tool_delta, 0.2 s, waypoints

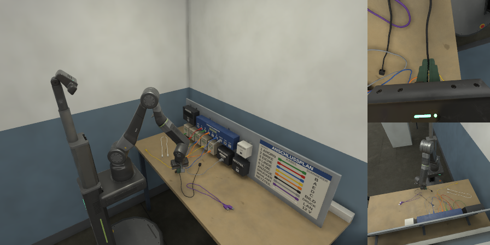R -60 967 1173, -9 94 32, -96 0 -29, 2. Base. Camera 1053, -1 45 89, 100 3 0

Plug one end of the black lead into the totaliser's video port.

R521501513499507496498 B500500500
